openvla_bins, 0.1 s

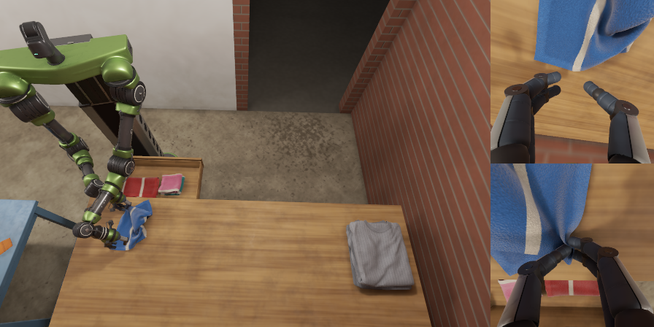R -711 261 1532, 1 60 80, -100 5 -3, 0, tips 0 -10 145, 12 3 147, -12 4 147. L -665 426 1371, 1 59 81, 99 -13 8, 34, tips 0 26 146, 12 -25 146, -12 -25 147. Base. Camera 2293, 0 -46 -89

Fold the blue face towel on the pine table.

127 126 129 128 128 128 0 128 128 128 128 128 128 128 128 128 125 128 131 130 129 129 69 128 128 128 128 128 128 128 128 128 128 128 128
